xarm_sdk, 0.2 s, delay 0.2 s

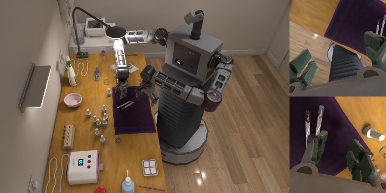R 434 -339 841, -4 -18 -98, -21 -96 18, 56. L 507 -30 1029, 0 0 -100, 0 -100 0, 112. Camera 1431 658 2219, -56 -43 -71, -63 77 3
right.set_servo_cartesian([433.9, -339.4, 841.0, 169.4, 0.2, -12.2])
right.set_gripper_position(426)
left.set_servo_cartesian([507.1, -30.1, 1029.4, -179.9, 0.1, 0.0])
left.set_gripper_position(850)

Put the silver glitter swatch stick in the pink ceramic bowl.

right.set_servo_cartesian([437.1, -293.6, 814.7, 179.7, -0.2, -11.0])
left.set_servo_cartesian([506.9, -30.0, 1029.4, -179.9, 0.0, 0.0])
